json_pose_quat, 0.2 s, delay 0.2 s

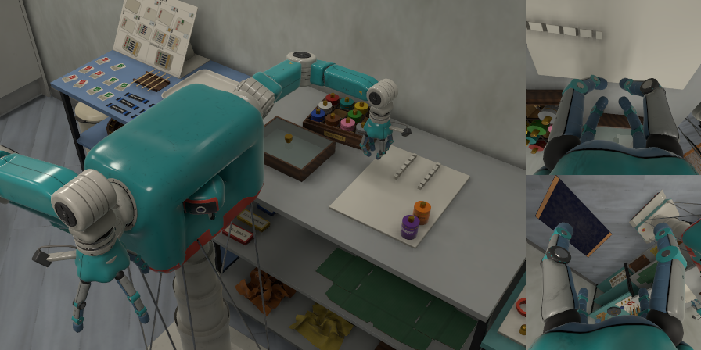R 309 -459 1306, 0 0 -100, 0 100 0, 126, tips 0 -73 123, 72 0 123, 0 72 123, -72 0 123. L 254 577 912, -1 0 -100, 78 -62 -1, 28, tips 0 21 123, 21 0 123, 0 -20 123, -20 0 123. Base. Camera 916 -809 2109, -48 59 -65, 80 60 -3
{"right": {"position": [0.309, -0.459, 1.306], "rotation": [0.000, 0.000, 1.000, 0.000], "gripper": 0.126, "thumb": [0.000, -0.073, 0.123], "index": [0.072, 0.000, 0.123], "middle": [0.000, 0.072, 0.123], "ring": [-0.072, 0.000, 0.123]}, "left": {"position": [0.254, 0.577, 0.912], "rotation": [0.002, -0.900, -0.435, 0.002], "gripper": 0.028, "thumb": [0.000, 0.021, 0.123], "index": [0.021, 0.000, 0.123], "middle": [0.000, -0.020, 0.123], "ring": [-0.020, 0.000, 0.123]}, "base": [0.000, 0.000, 0.000]}

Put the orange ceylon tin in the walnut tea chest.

{"left": {"position": [0.348, 0.535, 0.912], "rotation": [-0.001, -0.902, -0.432, 0.001], "index": [0.021, 0.000, 0.124], "ring": [-0.021, 0.000, 0.123]}}
